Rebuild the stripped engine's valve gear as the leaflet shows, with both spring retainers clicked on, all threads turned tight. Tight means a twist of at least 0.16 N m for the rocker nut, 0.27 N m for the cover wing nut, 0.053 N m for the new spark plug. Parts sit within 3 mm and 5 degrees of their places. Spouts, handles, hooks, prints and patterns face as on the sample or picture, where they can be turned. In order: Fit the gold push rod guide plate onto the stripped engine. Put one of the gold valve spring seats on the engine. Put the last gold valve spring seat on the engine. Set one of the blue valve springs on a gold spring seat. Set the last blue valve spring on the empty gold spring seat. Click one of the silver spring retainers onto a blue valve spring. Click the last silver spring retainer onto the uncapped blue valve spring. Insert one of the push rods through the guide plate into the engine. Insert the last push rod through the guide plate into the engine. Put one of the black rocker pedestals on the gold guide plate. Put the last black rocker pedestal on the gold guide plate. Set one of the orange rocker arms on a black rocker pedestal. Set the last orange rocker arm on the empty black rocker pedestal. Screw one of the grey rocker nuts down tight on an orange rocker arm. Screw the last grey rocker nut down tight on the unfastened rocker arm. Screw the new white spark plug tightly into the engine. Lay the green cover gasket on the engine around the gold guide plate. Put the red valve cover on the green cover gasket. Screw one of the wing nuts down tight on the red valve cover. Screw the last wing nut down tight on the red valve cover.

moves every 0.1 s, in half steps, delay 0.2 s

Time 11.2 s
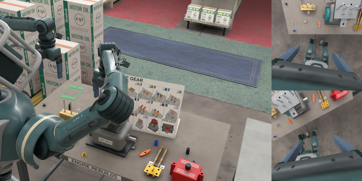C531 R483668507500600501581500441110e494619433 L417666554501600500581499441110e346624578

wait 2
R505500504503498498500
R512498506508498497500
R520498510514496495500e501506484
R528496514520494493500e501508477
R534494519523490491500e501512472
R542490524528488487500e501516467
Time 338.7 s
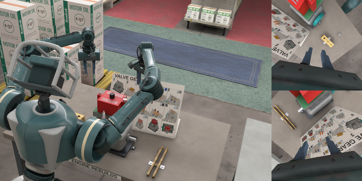C531 R520710610500600500428500569060e526667537 L448700620502600500401501487031e376668604

hold
hold
hold
hold
L493506496500496500500
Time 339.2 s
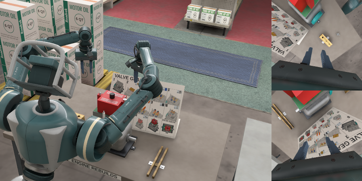C531 R519710611500600500427500568060e526667537 L446700620501600500401501486031e376668604

L485512491500490500500
L471524484500480500500
L459538477500472500500
L453550475500466500500
L451554475500462500500
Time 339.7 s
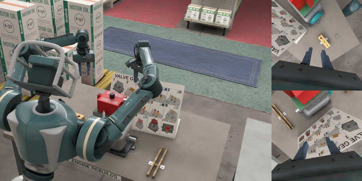C531 R519710611500600500427500568060e526667538 L441705617501600501404501473031e368669605

L453558475498462500500e442514500
L453560477498462500500
L454562478500464500500
L454564478500464500500
L455566478498462500500
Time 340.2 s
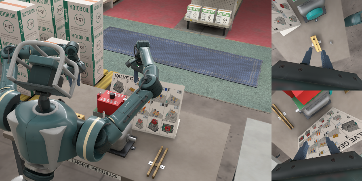C531 R519710611500600500427500568060e526667538 L429721610501600501418502442031e353674605

L456566480498462500500
L456568482500464500500e457522492
L456570482500464500500e461524491
L458570481500462500500e461526491
L458572481498462500500e461530491
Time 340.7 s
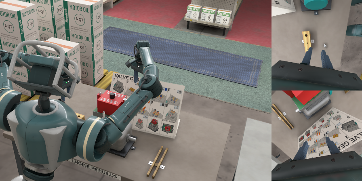C531 R519710611500600500427500568060e526667538 L417739605501600501442501418031e341681604

L459574483500462500500
L459574483500462500500
L459574483500464500500
L459574485500464500500
L466566488500468500500
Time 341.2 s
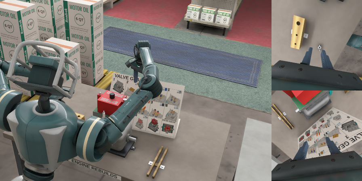C531 R519710611500600500427500568060e526667538 L406758601501600501473501404031e331690601

L473554492500476500500
L482538494500484502500e489510497
L489524497500488500500
L496512499
L498508499500496500500
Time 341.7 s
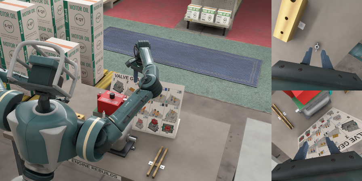C531 R519710611500600500427500568060e526667538 L400771599501600501494501400031e327696599

hold
hold
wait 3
L500510502
L500522502
L500536500499500502500
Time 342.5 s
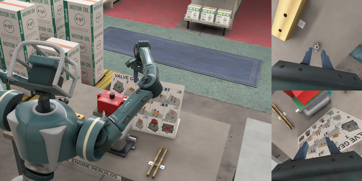C531 R519710611500600500427500568060e526667538 L400772599501600501495501400031e327696599

L500542500
L500536500
L500526500
L500514500
hold
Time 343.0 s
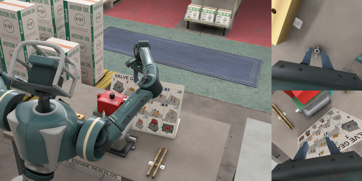C531 R519710611500600500427500568060e526667538 L400781599500600500496500400031e329700601

hold
L500498500500500498470
hold
L500500500500500500500
L500500500
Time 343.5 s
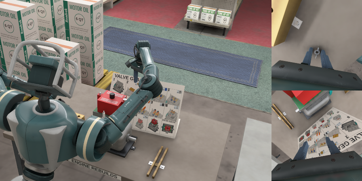C531 R519710611500600500427500568060e526667538 L400782599501600500496500400019e329700601

hold
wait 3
L500486500
L500470500500496500500
L504444499500484500500e492470494
L508422500500472500500
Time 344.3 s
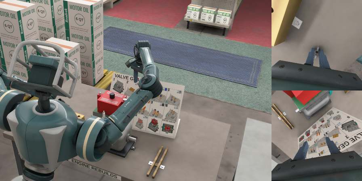C531 R519710611500600500427500568060e526667538 L400780599501600500496500400017e328699601

L516406498500466500500
L520402497500464500500
L528402497500464500500
L534404496500462500500
L538406495498462500500e536446505
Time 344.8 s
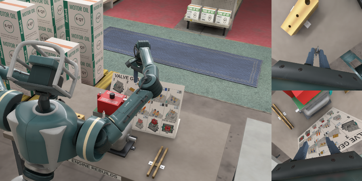C531 R519710611500600500427500568060e526667538 L403758598501600501522500403017e329689600

L542408494498462500500
L548410492500464500500
L553412491500464500500
L558416492500462500500
L560418492500462500500e561442497
